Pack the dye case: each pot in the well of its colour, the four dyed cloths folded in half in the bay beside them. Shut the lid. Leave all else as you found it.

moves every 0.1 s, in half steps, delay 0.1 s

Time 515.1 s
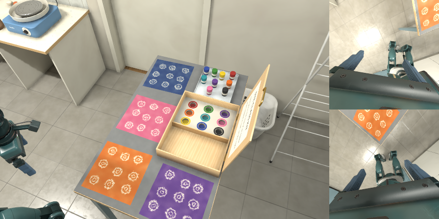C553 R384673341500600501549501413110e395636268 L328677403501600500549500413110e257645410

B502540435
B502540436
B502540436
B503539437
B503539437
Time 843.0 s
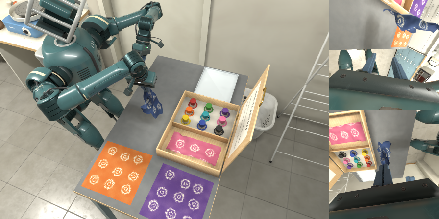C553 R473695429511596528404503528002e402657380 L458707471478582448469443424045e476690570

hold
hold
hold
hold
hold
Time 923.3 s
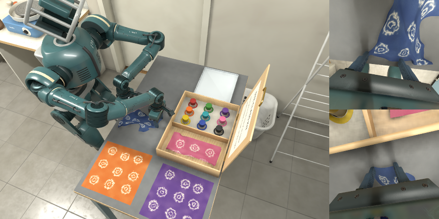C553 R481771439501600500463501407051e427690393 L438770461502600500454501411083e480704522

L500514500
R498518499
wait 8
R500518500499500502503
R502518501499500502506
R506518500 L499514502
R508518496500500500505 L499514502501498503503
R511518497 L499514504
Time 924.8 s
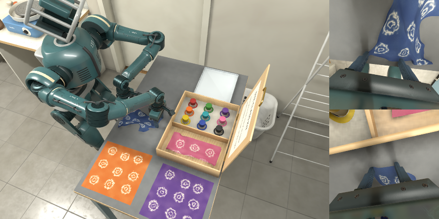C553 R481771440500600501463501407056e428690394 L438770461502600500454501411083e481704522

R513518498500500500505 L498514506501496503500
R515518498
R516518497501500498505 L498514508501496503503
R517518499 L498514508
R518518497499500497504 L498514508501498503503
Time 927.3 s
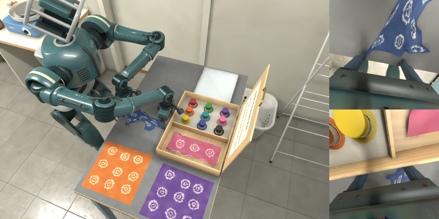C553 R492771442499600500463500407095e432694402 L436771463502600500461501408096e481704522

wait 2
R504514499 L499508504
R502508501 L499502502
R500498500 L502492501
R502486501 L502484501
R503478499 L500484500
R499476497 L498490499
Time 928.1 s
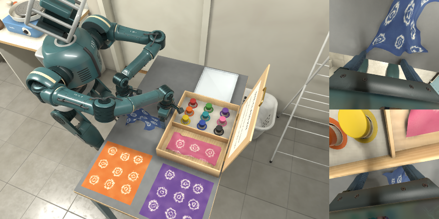C553 R492769442500600500463500407095e432693401 L437768464501600500462500408097e481703523

R493464496 L500490500
R486448491500500500460 L502486501500500500460
R472442481500498500460 L501484503500502500460
R461448471500498500460 L501482503500506500460
R454454465500496500460 L503482503500512500460
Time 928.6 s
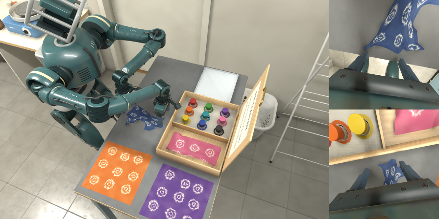C553 R487757438501600500464501407080e429686396 L437765464500600500460500408081e481701524

R449458463500492500460 L504484508500516500460
R446464464502490501460e454468452 L505488510500516500460
R441468467502490501500 L507488513500518500468
R434482477500490500500 L508490515501518503500
R428498488499490502500 L510494516501518503500
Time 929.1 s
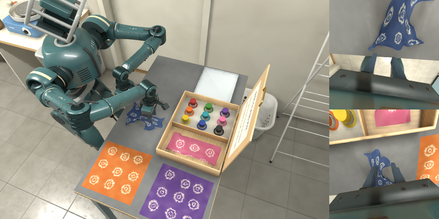C553 R473746429502600501471502404035e417677382 L438760466500600500447500415036e482698527

R427514498499492502500 L510498516500518500500
R429524507500492500500 L509500518500518500500
R431530512500490500500 L509502518500518500500
R435530513500490500500 L510502516500518500500
R441526513500492500500 L508502513500516500500
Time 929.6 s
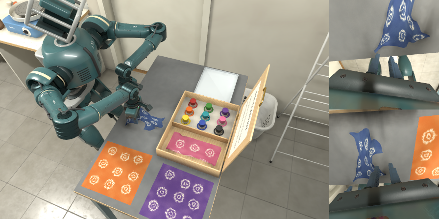C553 R453751430502600501479501402026e407677374 L440760471499600500433500425026e483698532

R448522511500494500500e488500492 L507504513499514502500
R455520509499494502500 L507504513499510502500
R462516507 L505502510502508501500
R471514506502498501500 L504502508
R477510506 L503502505500502500500
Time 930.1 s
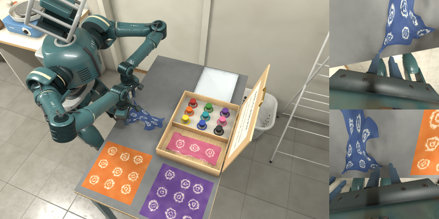C553 R441757432502600501484501401026e404678371 L442760474499600501426500433026e483698537

R484506503
R491504501 L501502503
R496504501
hold
hold
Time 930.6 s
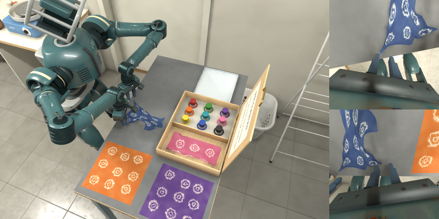C553 R438758433502600501484502401026e403679370 L443761475499600501426499433026e483698538

hold
R500500500500498500504
R500502500500494500500 L502500501
R499504502498490499500 L502502501
R499506502499486497500 L504504501501500498500
R499508502501482498500 L504506501
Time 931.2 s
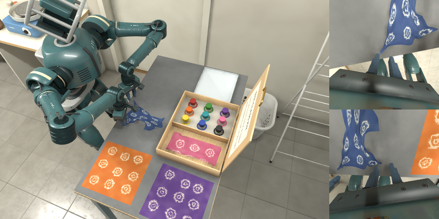C553 R438759433502600501490501401030e403679370 L443761475499600501426500433026e483698538

R499512502501476498500 L504508501
R501514504501472498500 L506510502498500499500
R500514506501468498500 L506510502
R500514506501466496500 L504510501499500497500
R498516506501464496500e505502504 L504512499
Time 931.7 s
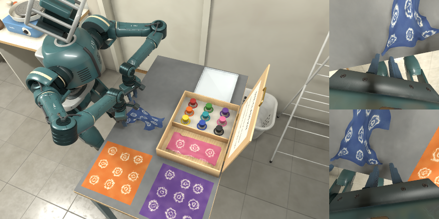C553 R438762434504600502515501401030e404681370 L444763475500600500425500433026e483699539

R500516506501464496500 L504512499499502497500
R503514505499464496500 L504512501
R500516506499464496500 L502512501499500497500
R500514506501464496500 L500512500
R500514506501466498500 L500512500
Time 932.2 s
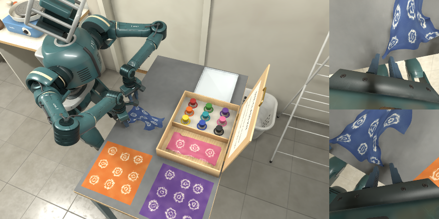C553 R438767436507600504548500412030e405682371 L445767475502600499425501434026e483700539

R501514504501470498500 L502510501
R501512504501478498500 L502510501499500497500
R501510504501486498500 L500508500
R501508504501492498500 L498506499
R501506503 L500506500
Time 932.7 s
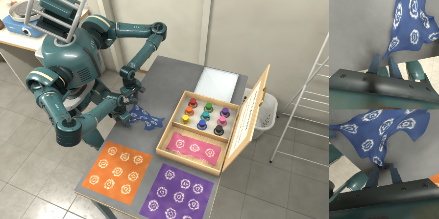C553 R438770437507600506566500425030e406685371 L445769475503600499425502434026e483702539

R499506502 L500506500
R499506502 L500504500
hold
L500502500
hold
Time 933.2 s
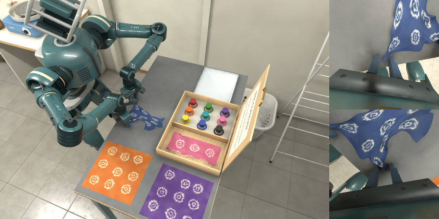C553 R438771437508600506566500425030e407686371 L445770475503600499425501434026e483702539

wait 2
R500502500 L500502500
R502508501 L500506500
R502510501 L500510500
hold
R500508500 L500508500
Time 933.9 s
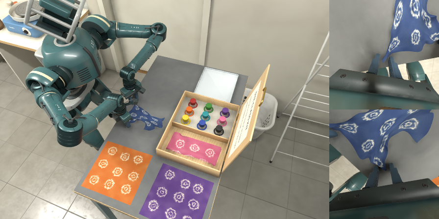C553 R438771437507600506566499425030e407686371 L445771475503600498425501434026e483703539

R500506500 L500506500
R500504500 L500504500
hold
R500502500
L500502500
R500502500500500500492 L500502500500500500493
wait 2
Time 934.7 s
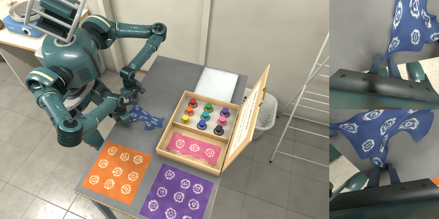C553 R438771437507600506566500425023e407686371 L445771475503600498425501434019e483703539

hold
R502504501500500500492 L502504501500500500493
hold
R500504500
hold
R500504500500500500493 L500502500500500500496
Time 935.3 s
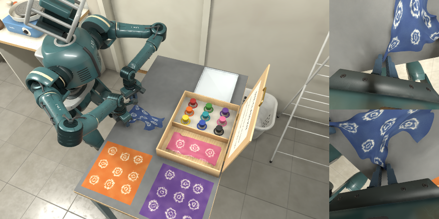C553 R438771437507600506566500425015e407686371 L445771475503600498425501434012e483703539

L500504500
hold
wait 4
R503502499 L500502500
hold
L500504500
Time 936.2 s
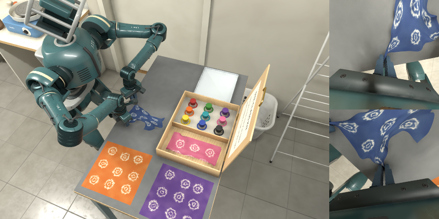C553 R438771437507600506566500425007e407686371 L445771475503600498425501434007e483703539

R500504500
hold
hold
hold
hold
hold
hold
R500502500
hold
R500504500
hold
hold
hold
hold
hold
L500502500
hold
L500504500
R500502500
hold
R500504500
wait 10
R500502500
hold
R500504500
L500502500
hold
L500504500
hold
hold
hold
R500504500500500500495 L500504500500500500495
hold
hold
hold
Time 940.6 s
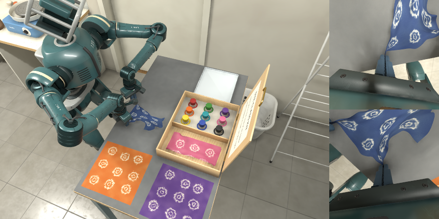C553 R438771438507600506566500425002e407686371 L445771475503600498425501434002e483703539

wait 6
R503498499 L500500500
R503494499 L500496500
R500486500 L500486500
R497478501 L500476500
R500468500500502500500 L501466498
R503460499500506500500 L503460499
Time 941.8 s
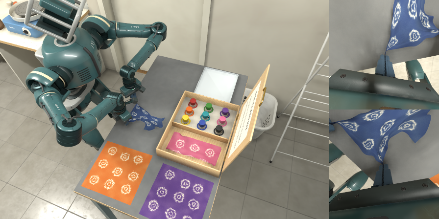C553 R438768438507600506566500425002e406684371 L445768475503600498425501434002e483701540

R503452499500508500500 L503452499500498500500
R501446498500512500500 L504444499501496498500
R503438499500516500500 L511434499501496498500
R507430498500518500500 L515428498498496499500
R509422497500518500500e482456505 L520422498498496499500
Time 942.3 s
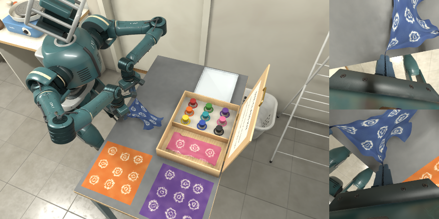C553 R438754437508600505559500419002e402677370 L446754475504600498426502432002e483693541

R512418495500520500500e480456504 L523420499499494497500
R512416495500520500500e481458507 L524418497499494497500
R509418497500520500500e481460507 L524416497499494497500
R509418497500520500500 L525416499499494497500
R512416495500520500500 L525416499
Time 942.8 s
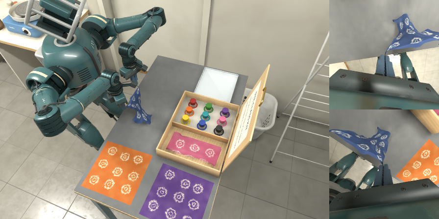C553 R441732436509599504543500410002e397666371 L452731475506600497430501429002e482682545

R512416495500520500500 L523418499498496499500
R510420495500520500500e487464515 L523420499498494499500
R509428497500518500500e489466515 L521428498499494497500
R509434497500516500500e491472514 L520436498499496497500
R508444496500514500500e494476513 L517444499501496498500e489468501
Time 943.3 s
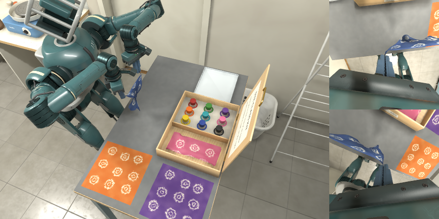C553 R443710435510599503526500403002e393657374 L458709475507600495433501426002e479672547

R505452497500512500500 L515452500e486462506
R505462497500510500500 L511462499498498499500e482462509
R505470497500508500500 L509470499498498499500e487474507
R504480499 L506480500
R503490499498502499500 L504488499
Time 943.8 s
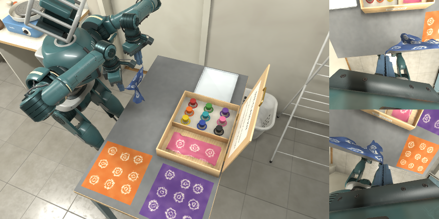C553 R445698435510599502516500401002e391652376 L461697475508600495435501424002e475663548

R500496500
R500498500500502500500
hold
hold
hold
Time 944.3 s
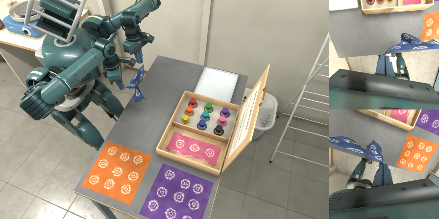C553 R445696435510599501514500401002e391651377 L462696475508600495435501424002e475663548

hold
hold
hold
hold
hold
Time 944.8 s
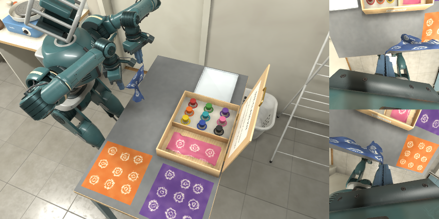C553 R445696435510599501514500401002e391651377 L462696475508600495435501424002e475663548

hold
hold
B508500500
B522499500
L505502497500498500500 B537498500
B549497501
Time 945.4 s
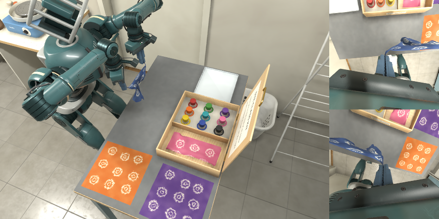C553 R450696433511599501514500401002e395651375 L466695473509599494435501424002e479663546

B554497501
B551497500
B544497500
B531498500
B514499500
